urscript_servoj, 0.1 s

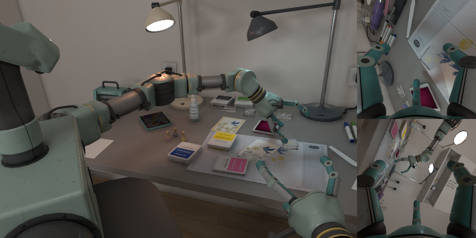R joints 30 4 13 118 -133 109 113, 499 -76 920, 34 94 -1, 2 1 100, 137, tips 0 -77 146, 66 38 147, -66 39 146. L joints 91 32 -94 50 -86 52 -156, 782 237 835, 59 -39 -71, -78 -52 -36, 120, tips 0 68 147, 59 -34 147, -58 -34 146. Torso joints 184. Camera 128 -442 1309, 30 85 -43, 92 -37 -8
servoj([0.5208, 0.0644, 0.2241, 2.0513, -2.3207, 1.8984, 1.9765]) # right
rq_move(10) # right
set_thumb([0.000, -0.077, 0.146]) # right
set_index([0.066, 0.038, 0.147]) # right
set_middle([-0.066, 0.039, 0.146]) # right
servoj([1.5894, 0.5617, -1.6382, 0.8781, -1.4942, 0.9158, -2.7290]) # left
rq_move(41) # left
set_thumb([0.000, 0.068, 0.147]) # left
set_index([0.059, -0.034, 0.147]) # left
set_middle([-0.058, -0.034, 0.146]) # left
set_torso([0.184])

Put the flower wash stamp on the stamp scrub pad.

set_thumb([0.000, -0.077, 0.147]) # right
set_middle([-0.066, 0.038, 0.146]) # right
servoj([1.5811, 0.5616, -1.6171, 0.8655, -1.4649, 0.9355, -2.8019]) # left
rq_move(40) # left
set_index([0.059, -0.034, 0.146]) # left
set_middle([-0.059, -0.034, 0.146]) # left
